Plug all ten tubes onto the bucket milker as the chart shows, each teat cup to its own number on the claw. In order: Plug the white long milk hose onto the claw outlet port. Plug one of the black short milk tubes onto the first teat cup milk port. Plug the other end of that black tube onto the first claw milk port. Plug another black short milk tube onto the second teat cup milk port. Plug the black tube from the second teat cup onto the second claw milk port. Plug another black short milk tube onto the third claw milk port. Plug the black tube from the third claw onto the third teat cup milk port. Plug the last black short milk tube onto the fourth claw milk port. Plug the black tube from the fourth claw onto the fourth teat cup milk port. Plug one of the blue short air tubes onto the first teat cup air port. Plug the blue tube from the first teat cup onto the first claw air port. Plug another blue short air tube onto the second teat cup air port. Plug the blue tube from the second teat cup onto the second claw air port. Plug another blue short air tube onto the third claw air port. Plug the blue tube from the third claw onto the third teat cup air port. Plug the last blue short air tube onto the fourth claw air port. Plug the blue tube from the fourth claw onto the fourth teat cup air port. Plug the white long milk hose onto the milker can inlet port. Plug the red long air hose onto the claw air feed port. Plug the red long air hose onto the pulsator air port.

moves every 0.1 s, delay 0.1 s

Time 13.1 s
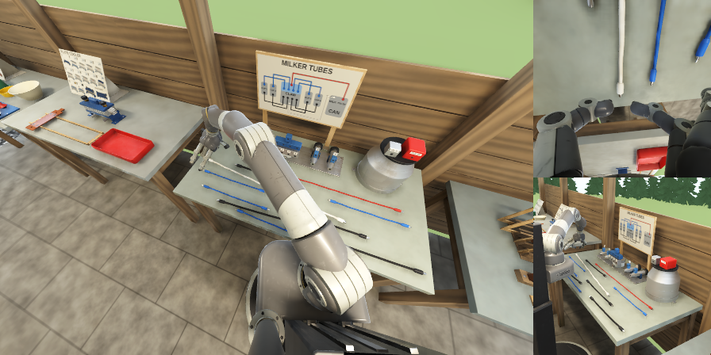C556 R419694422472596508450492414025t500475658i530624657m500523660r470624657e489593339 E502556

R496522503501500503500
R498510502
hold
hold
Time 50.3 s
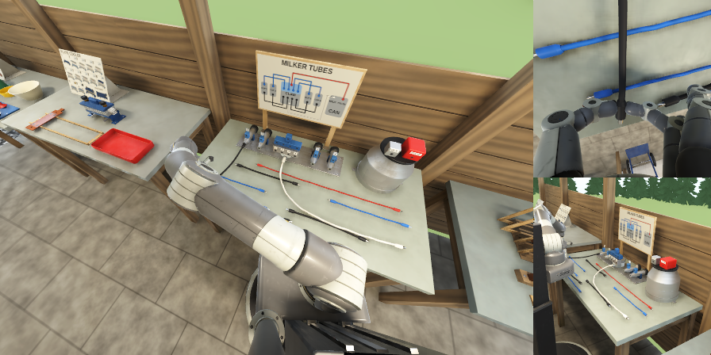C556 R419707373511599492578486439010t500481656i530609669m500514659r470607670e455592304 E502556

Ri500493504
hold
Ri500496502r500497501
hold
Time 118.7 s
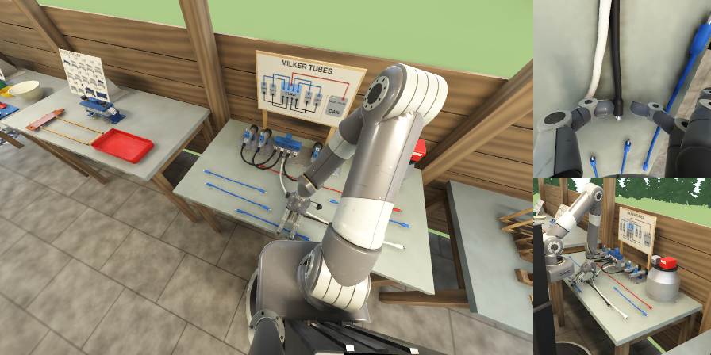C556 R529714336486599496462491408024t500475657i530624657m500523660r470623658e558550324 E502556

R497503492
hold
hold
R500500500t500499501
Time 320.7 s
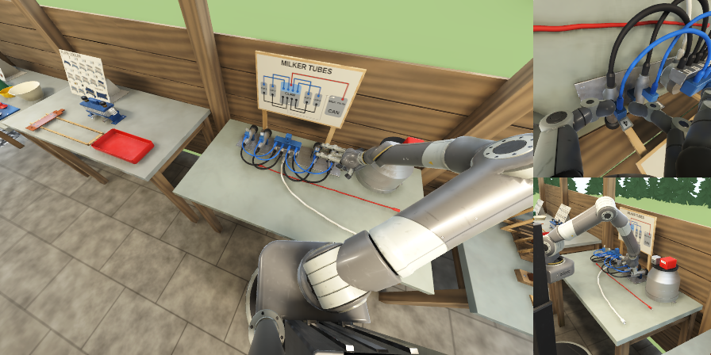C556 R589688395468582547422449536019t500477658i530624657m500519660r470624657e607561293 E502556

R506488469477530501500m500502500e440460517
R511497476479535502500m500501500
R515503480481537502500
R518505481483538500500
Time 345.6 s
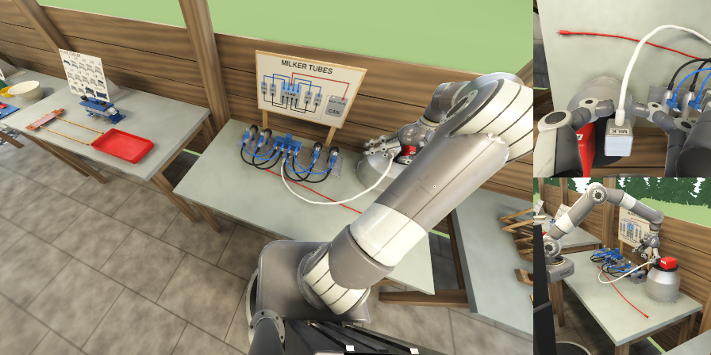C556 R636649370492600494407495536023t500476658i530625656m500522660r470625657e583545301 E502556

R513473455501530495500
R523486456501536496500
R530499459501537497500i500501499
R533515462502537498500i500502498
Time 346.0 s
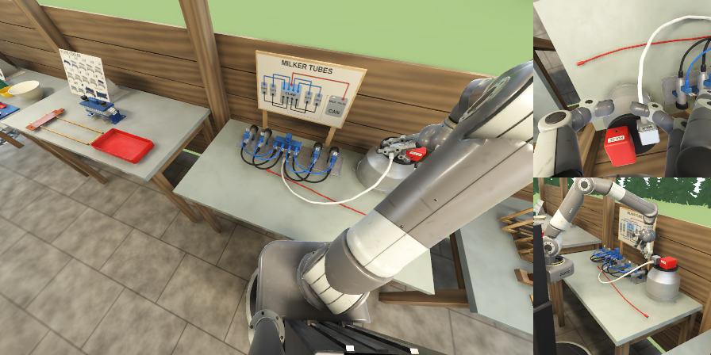C556 R639638355498600498424499565023t500476658i530623658m500522660r470625657e575535290 E502556

R532528464503537499500
R529538466503535499500
R526546469503532499500
R524551473503527500500
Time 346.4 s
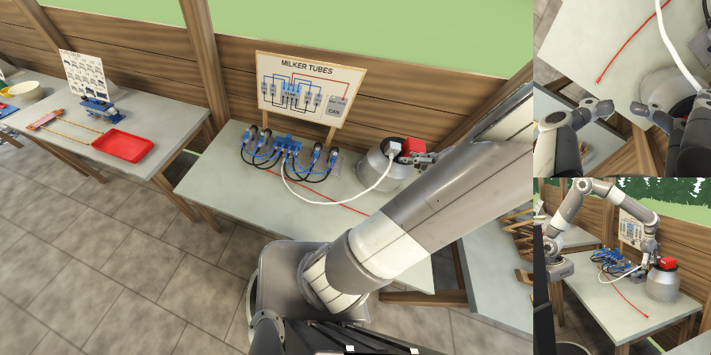C556 R654648336500600503478497598023t500476658i530623659m500522660r470625657e579536288 E502556

R522554475503523500500
R518557479502518500500
R514557483501513500500
R510554488501508499500
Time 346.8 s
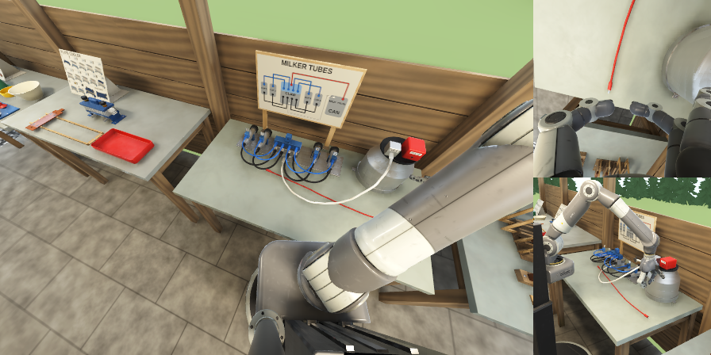C556 R664672325500600506515494599023t500476658i530623659m500522660r470625657e590544290 E502556

R508550491501504499500
R506546492501502499500
R506542494500501499500
R505534495500501499500
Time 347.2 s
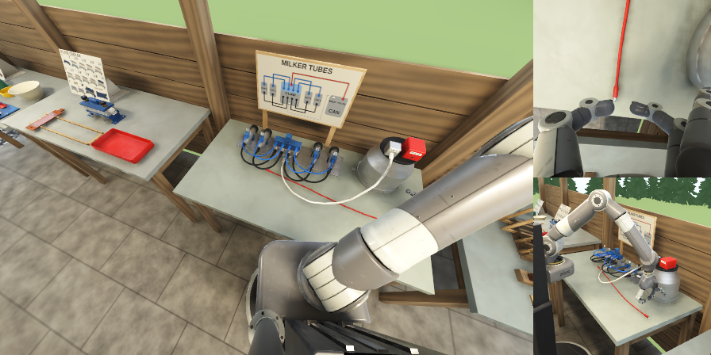C556 R668694320501600507525493597023t500476658i530623659m500522660r470625657e602555292 E502556

R503524497
R501512498
hold
hold
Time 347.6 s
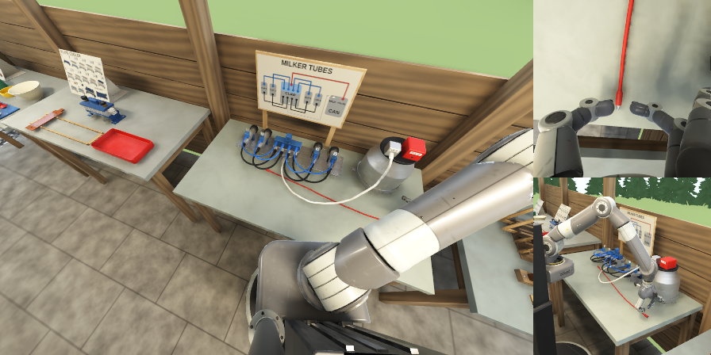C556 R669705318501600507526493596023t500476658i530623659m500522660r470625657e607561293 E502556

R498506500500502500500
R498513499500503500500
R497519499500503501500
R498521499500503501500
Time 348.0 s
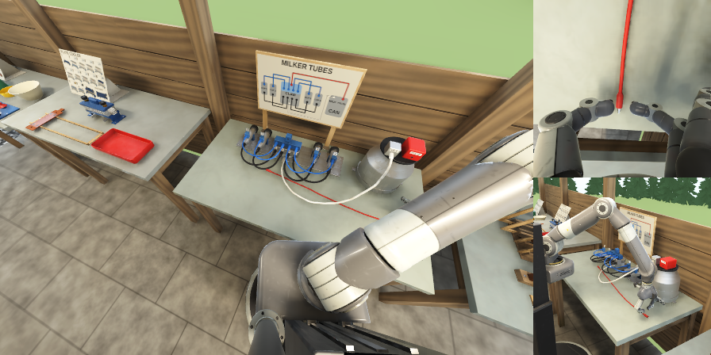C556 R669708318502600507528493596023t500476658i530623659m500522660r470625657e608563294 E502556

R499519499500502500500
R499514500
R499507500
hold
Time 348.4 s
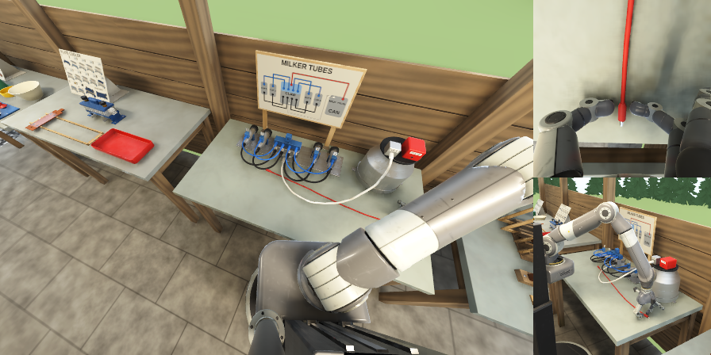C556 R668716318501600506531494595023t500476657i530623659m500522660r470625657e611568295 E502556

Rt500504501i500502498m500495500
hold
R500501501501500500500m500495500
Rt500503501m500495500
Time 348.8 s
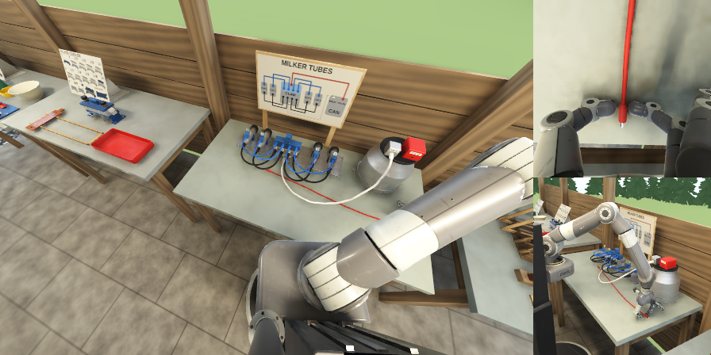C556 R668716318501600506531494595017t500479657i530622659m500519660r470625657e611568295 E502556

Rt500503501m500495501
Rm500495500
Rt500503500m500500499
Rt500502499i500502498m500494497r500499501
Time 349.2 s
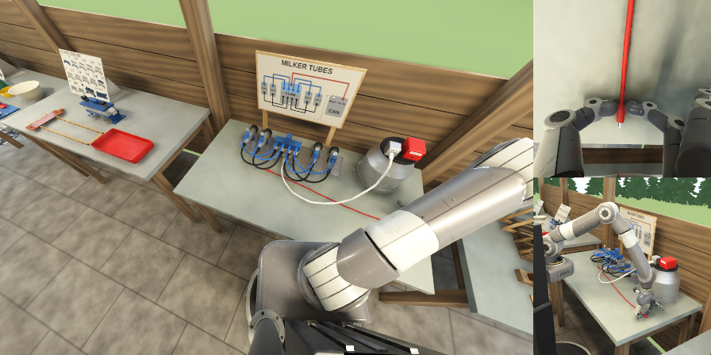C556 R668716318501600507531493595010t500481658i530622660m500514661r470625657e611568295 E502556

Rt500508495i500499501m500483490r500496504
Rt500514491i500496504m500474483r500493506
R500497501t500515490i500493506m500474481r500491507
R500489500t500515491i500491507m500475483r500491507
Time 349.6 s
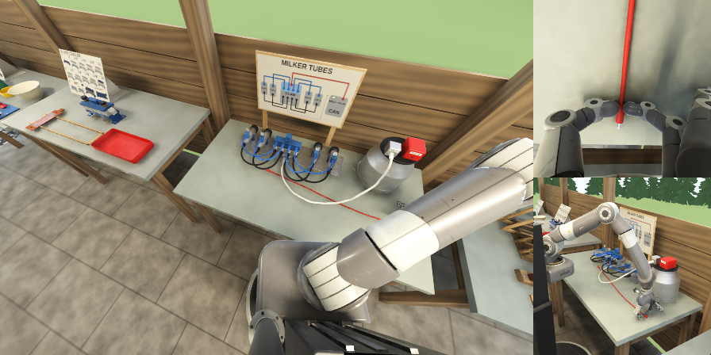C556 R668716318501600507531493595005t500483656i530618663m500511659r470618663e611568294 E502556

R500480500t500512494i500492506m500480488r500492506
R500475500t500509496i500492506m500484491r500494504
R500479500t500507497m500487493r500497502
R500490500t500508497i500497502r500499500
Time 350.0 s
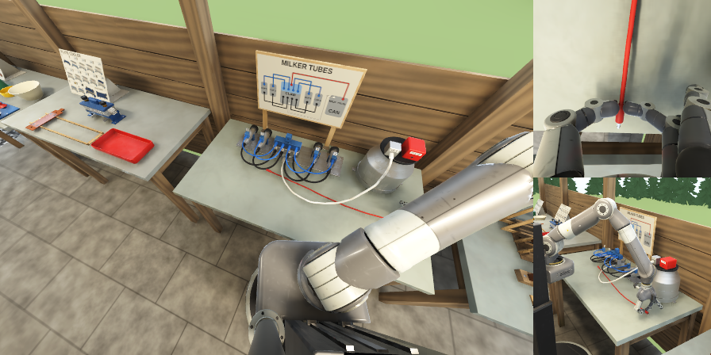C556 R668707318501600507531493595005t500483657i530609670m500511659r470607671e608563293 E502556

Rm500486493
hold
Ri500502499r500496502
Rr500494503
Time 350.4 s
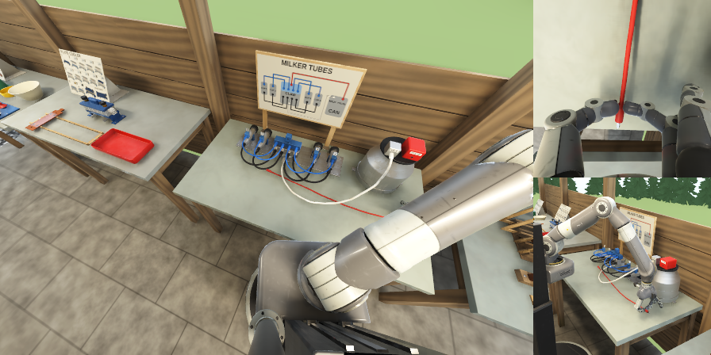C556 R668706318501600507531493595005t500483658i530606672m500511660r470606671e607561293 E502556

R501495497499500499500
R502487493499500498500t500509495r500495502
R503474487498499496500r500495502
R504461480496499494500
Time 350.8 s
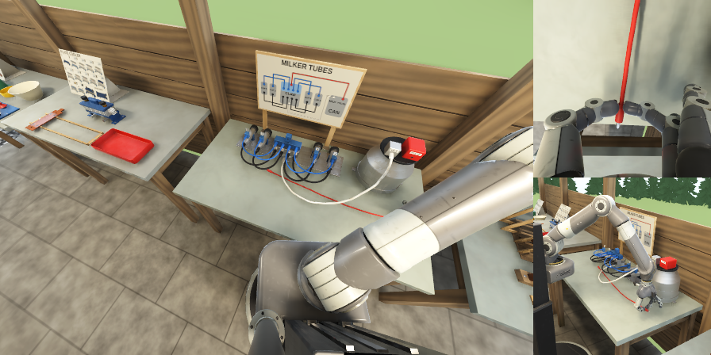C556 R669702316503600506531493595005t500483658i530607671m500511660r470599675e606559293 E502556

R506451477495498492500t500510495m500484491r500497501
R507446474495498491500t500512494m500481489
R507442471495498491500t500513493m500479487
R507441471495498492500t500515491m500476484
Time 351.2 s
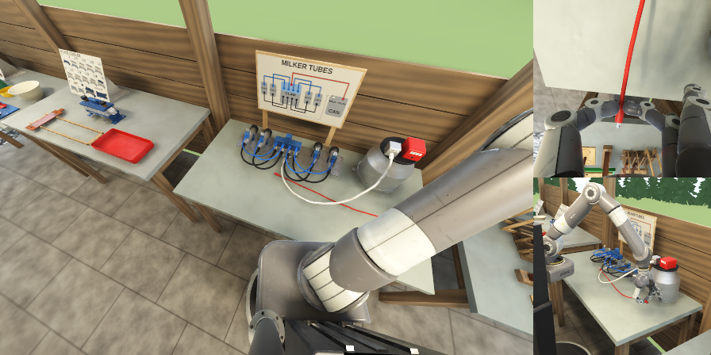C556 R672680305516599500527496596004t500483658i530608671m500511660r470595676e593546289 E502556

R506440473496497492500t500517490m500474482
R506440474496497492500t500518488m500471479
R506439474497497492500
R505439476497497492500
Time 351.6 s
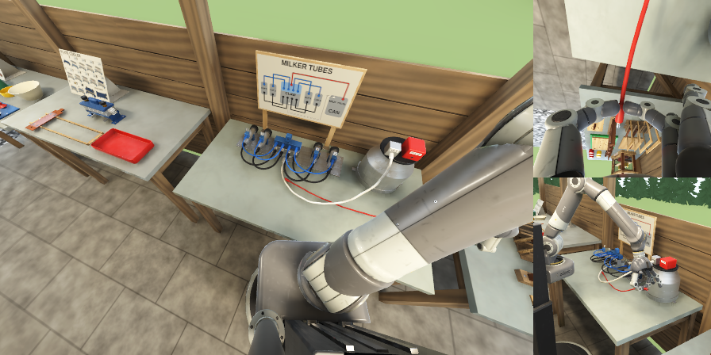C556 R675654293529596496522497597004t500484657i530608671m500511660r470595676e577533281 E502556

R505439477498497492500t500518489
R505438477498497492500
R505438476498497492500
R505439477499496493500
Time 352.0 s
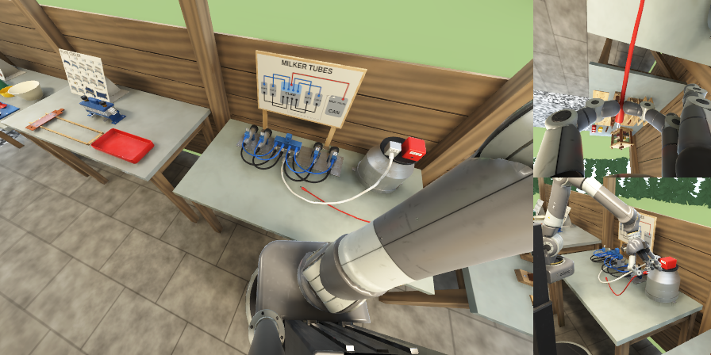C556 R677627282541591495517497598004t500484657i530608671m500511660r470595676e561526270 E502556

R505439477499496493500
R506439477498497492500
R505439477498497492500
R504438478498497492500
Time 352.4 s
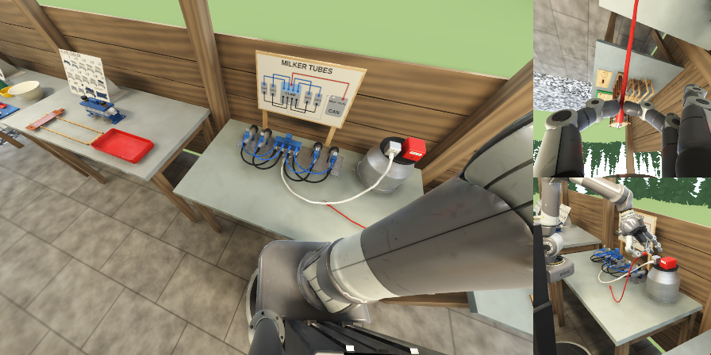C556 R679600272552585497511497599004t500484657i530608671m500511660r470595676e549523261 E502556

R501438481498496493500t500516490m500473482r500499501
R495438488497493494500t500518489m500471479
R483448503495489497500
R468467524494486503500
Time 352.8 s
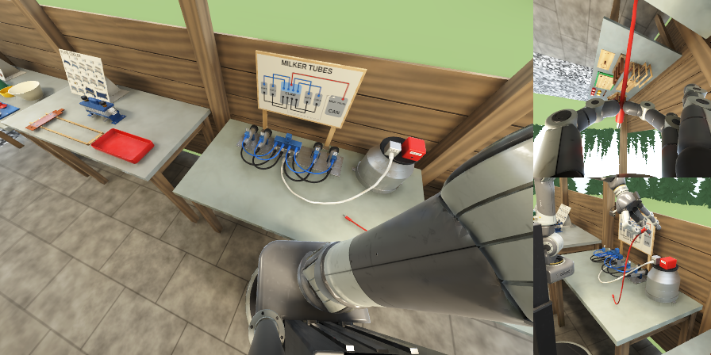C556 R679575266560580498503500600004t500484658i530608671m500511660r470594676e540522255 E502556

R460488540494485507500
R459506548494485509500
R460517549495485510500
R460521549496485510500
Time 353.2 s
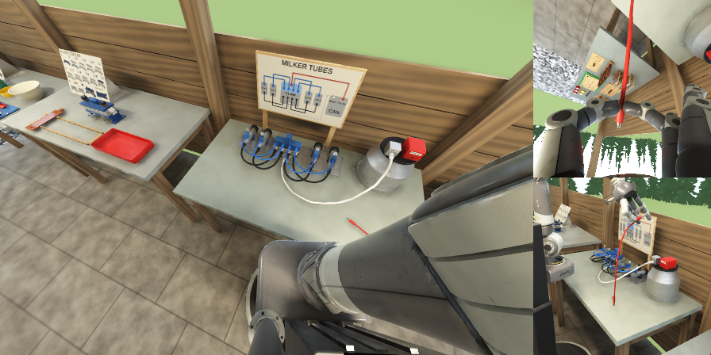C556 R664568280554584504481508598004t500484658i530608671m500511660r470594677e532522251 E502556

R459522549497486510500
R458522548497486510500
R458523547498486510500
R457524545498486509500
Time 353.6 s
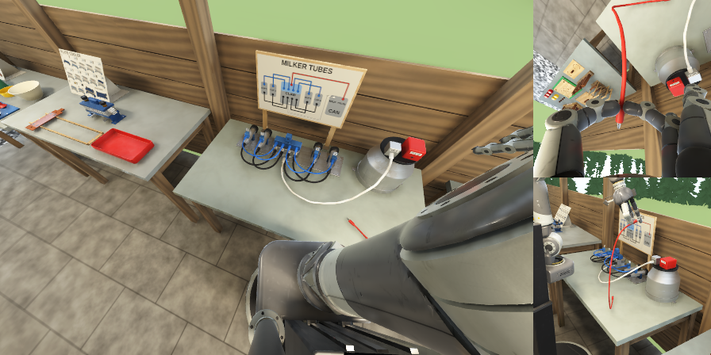C556 R643578304539592510457509590004t500484658i530608671m500512660r470594677e530523249 E502556

R456524543498487508500
R454525541498488508500
R453526539499488508500
R452527537499489507500
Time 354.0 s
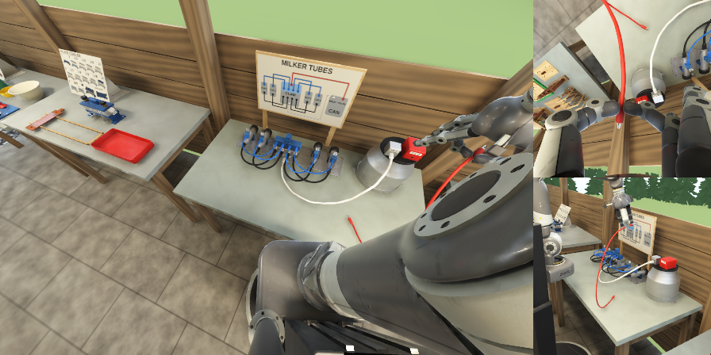C556 R623589322526596513439506579004t500484658i530608671m500512660r470594677e531523249 E502556

R451527534499490506500
R450527532498490505500
R449528530498491505500
R449529528498492504500
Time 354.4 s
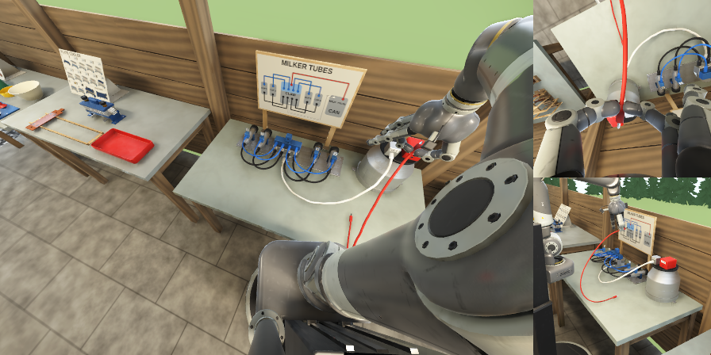C556 R602601338517598513428503569004t500485658i530608671m500512660r470594677e531522249 E502556

R448530526498492504500
R447530525498493504500
R447530524498494503500
R447531523498493503500
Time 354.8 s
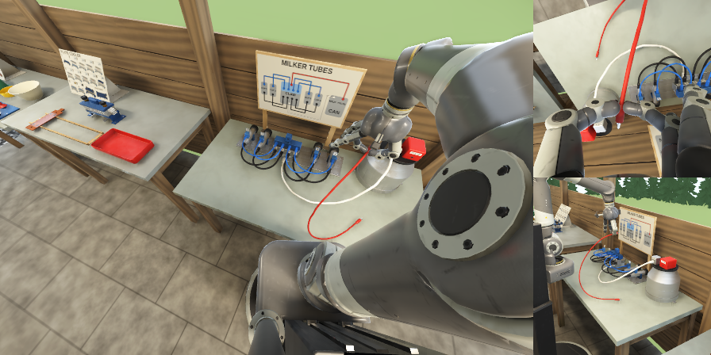C556 R581612348511599511421502561004t500485658i530608671m500512660r470594677e533522253 E502556

R447531522498493504500
R447530523498494504500
R447530523498494504500
R447531524498493504500
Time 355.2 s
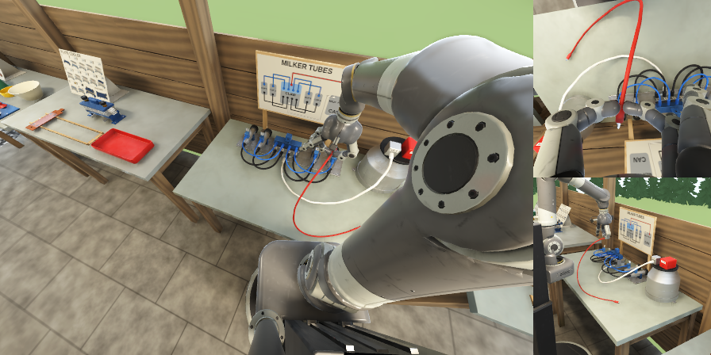C556 R555628359505600507415501553004t500485658i530608671m500512660r470594677e536522262 E502556

R448531524498493503500
R448531526499494504500
R451532529499494504500e509510547
R455533533499494504500
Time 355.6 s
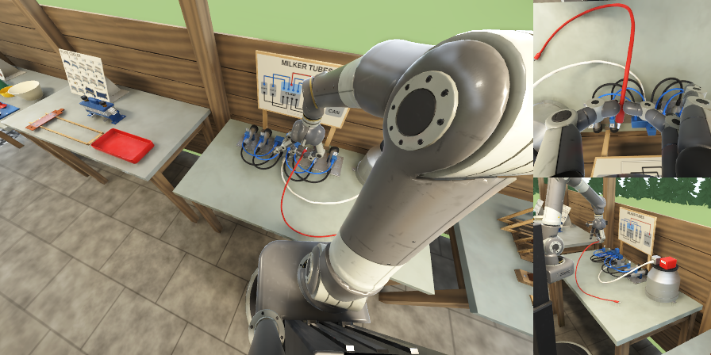C556 R531642370500600504410499544004t500485658i530608671m500512660r470594677e539524279 E502556

R464534540500495504500
R473535547500496504500
R486534553501498504500
R500533557502499503500
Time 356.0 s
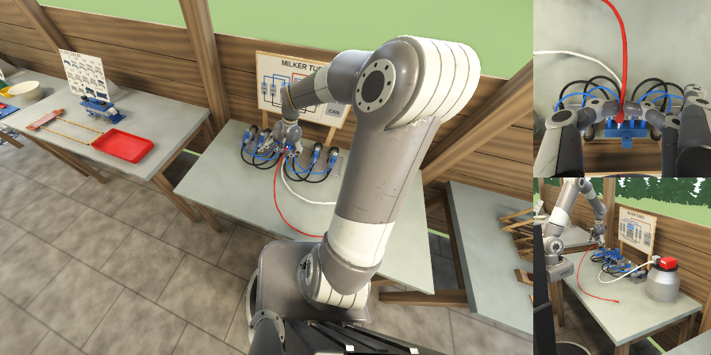C556 R517657388495600501408495538004t500485658i530608671m500512660r470594677e543533304 E502556

R509532556501498503500
R512532550498497504500
R513529540497496503500
R512523527497496502500
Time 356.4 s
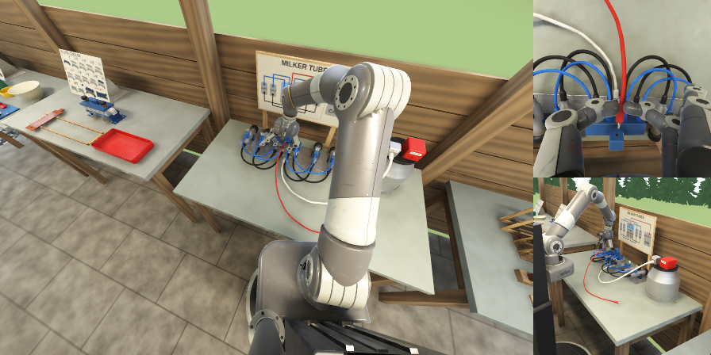C556 R519671410491600498407492535004t500485658i530608671m500512660r470594677e546550327 E502556

R508513515498497501500
R504505506
Rt500515491i500499500m500474483r500499500
Rt500512493i500497502m500479487r500496502
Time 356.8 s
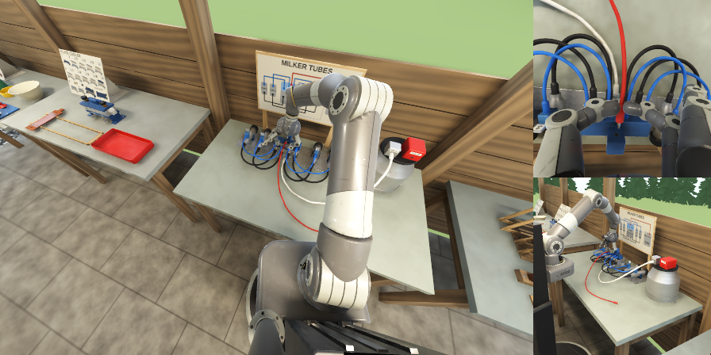C556 R521676416489599494405492531004t500485658i530607671m500512660r470594677e548560335 E502556

Rt500509495i500496502m500484491
Rr500499500
Ri500499500r500502499
R501499501t500509495i500498501
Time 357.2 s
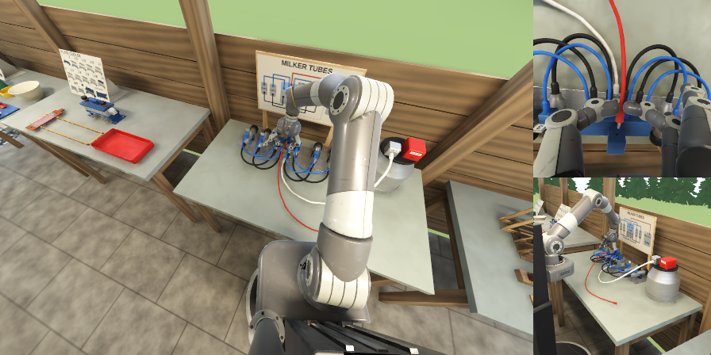C556 R522676416489599495405492531004t500484658i530603673m500512661r470591678e548560335 E502556

hold
Ri500496502r500502499
hold
hold
R502499504497499501500
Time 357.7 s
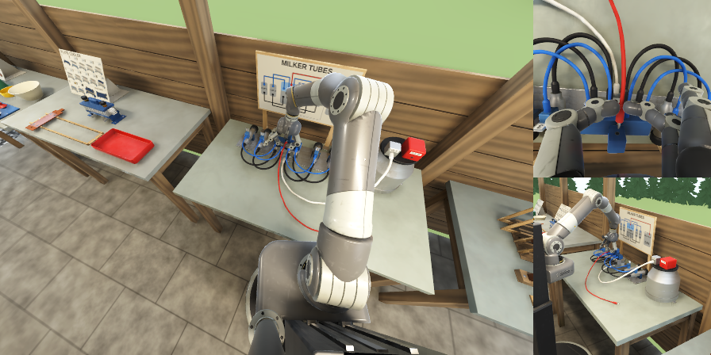C556 R522676416489599495405492531004t500484658i530600675m500511661r470594677e548560335 E502556

R505499507494498502500i500498501
R505500507t500510495m500483490
R503500506t500512493m500480487
R501499505t500509495i500498500m500484491r500499500
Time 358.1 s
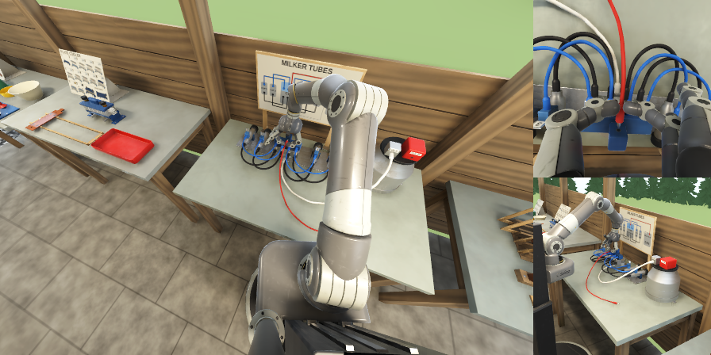C556 R523676418488599489405491530004t500484658i530598675m500511661r470594677e548564338 E502556

R502500505i500499500
R503501506i500498500r500501500
R503500506t500510494m500483489
R503499507t500512493m500480487
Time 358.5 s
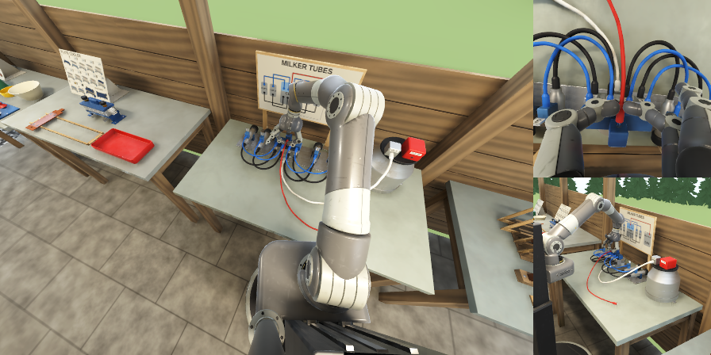C556 R524676420488599489405491530004t500484658i530596676m500512661r470594677e549566340 E502556

R504499508t500514492m500477485
R504499509t500515491m500475483
R505498511t500517489m500472480
R507498512t500519488m500470478
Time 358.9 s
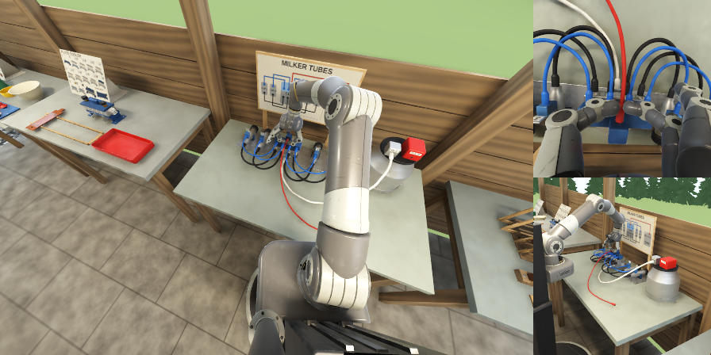C556 R525676423487599489405491530004t500484658i530595676m500512661r470595677e548568341 E502556

R507498512
R506498511
Rt500519487m500469477
hold
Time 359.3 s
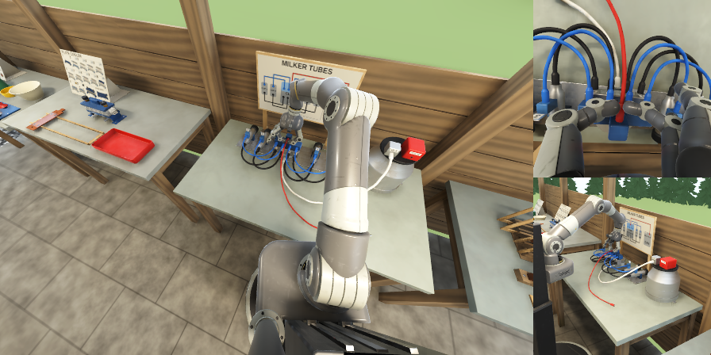C556 R525675424487599488405491530004t500484659i530595676m500511662r470595677e549570343 E502556

hold
hold
R503499505
R501499500
R500499498
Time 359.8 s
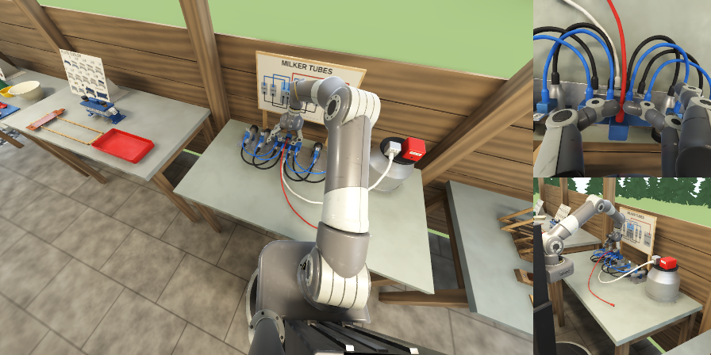C556 R525675423488599489405491530004t500485658i530595676m500511662r470595677e548569342 E502556

R499499497
R499499497
hold
hold
Rt500517488i500503499m500472479r500503498
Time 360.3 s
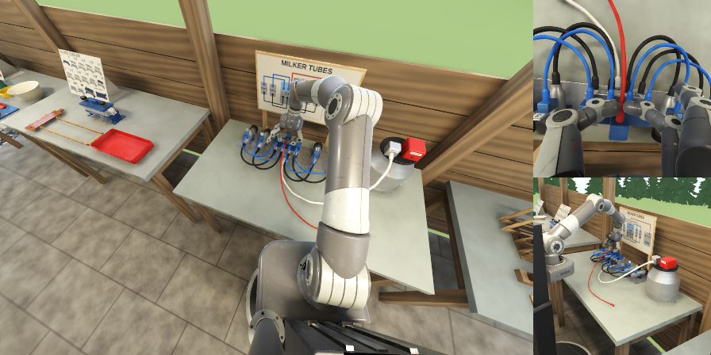C556 R525675422488599490405492530004t500485658i530595676m500511662r470595677e548567340 E502556

Rt500508494i500513494m500485489r500514492
Rt500497498i500522487m500502496r500522487
Rt500493499i500521486m500509498r500521487
Rt500493500i500516489m500510499r500515489
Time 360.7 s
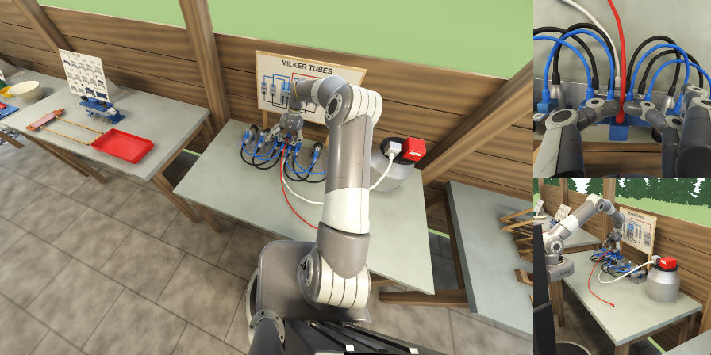C556 R525675422488599489405492530005t500484658i530607670m500512661r470608669e548568340 E502556

Ri500510492m500507501r500509492
Rt500498501m500502501
hold
R500494498
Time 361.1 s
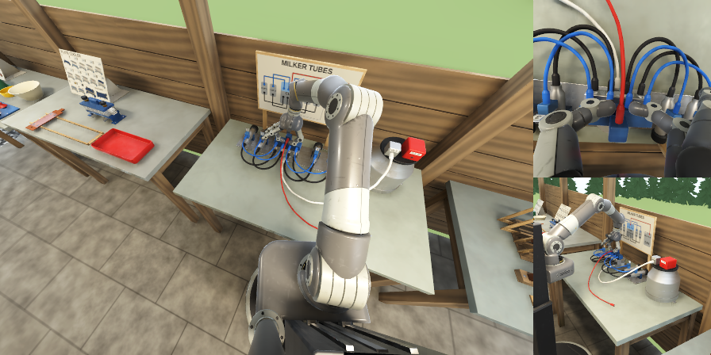C556 R525675422488599489405492530019t500478657i530623658m500520660r470622659e548567340 E502556

R500485496
R498474487500503499500
R495466474501507497500
R499465460502510496500t500499500m500501500
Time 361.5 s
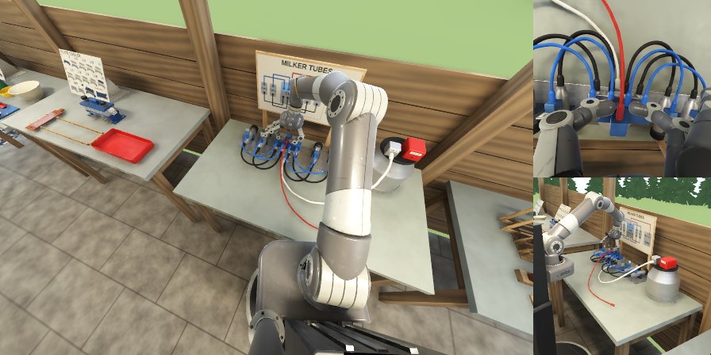C556 R524669419488599490406492532020t500477658i530624657m500520660r470624657e548562336 E502556

R509471449501512496500
R521480445500514496500
R530487444500515497500t500499500
R535491443500515497500
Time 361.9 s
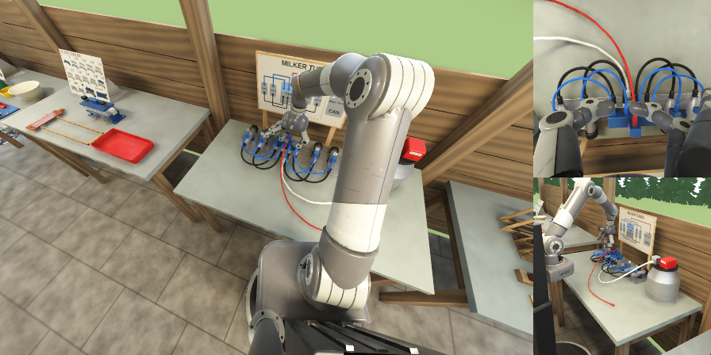C556 R528657399493600495412496548021t500477658i530624657m500521660r470624657e547542317 E502556

R537493443500514497500
R536494443500514497500
R536495443500514497500
R536496443500515498500
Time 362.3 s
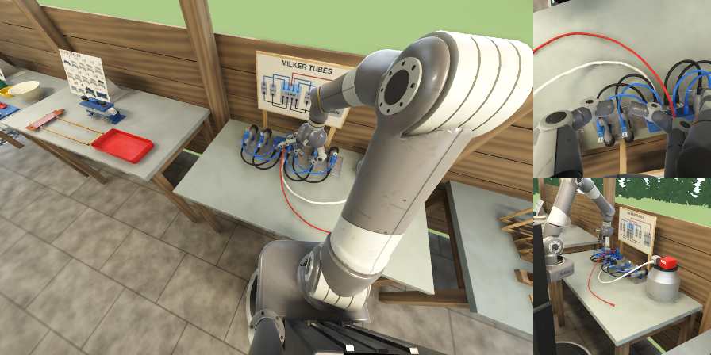C556 R543653374496600498425499566021t500476658i530624657m500521660r470624657e546529294 E502556

R536497443500515498500
R536499443500514498500
R536500442500514499500
R536502442499515500500
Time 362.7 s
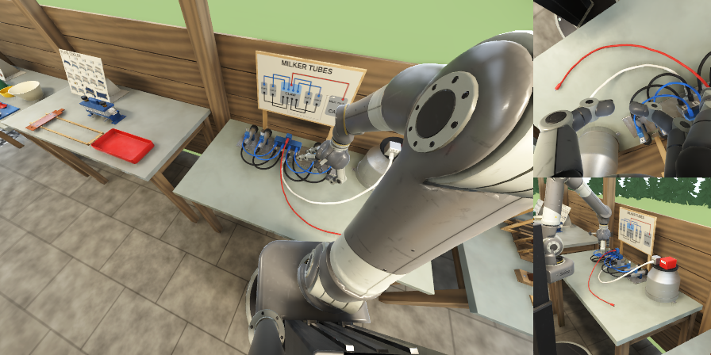C556 R558652349499600501442499581022t500476658i530624657m500521660r470624657e541523272 E502556

R536504443497515501500
R536505443495515502500
R535506443495515503500
R535507443496515504500
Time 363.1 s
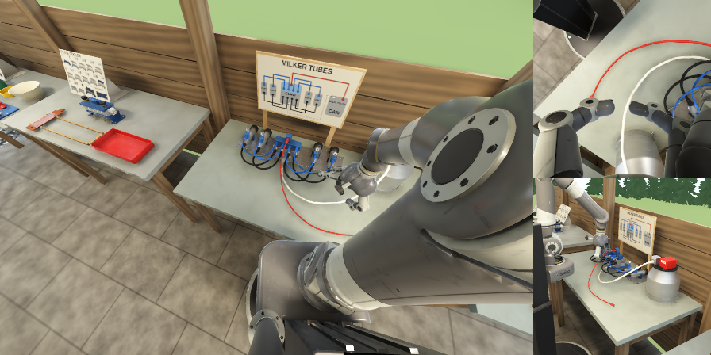C556 R572653327497600500459499591022t500476658i530624657m500521660r470624657e536522258 E502556

R535508442497515504500
R537511444498515504500
R538516447499515503500
R539527459501514501500
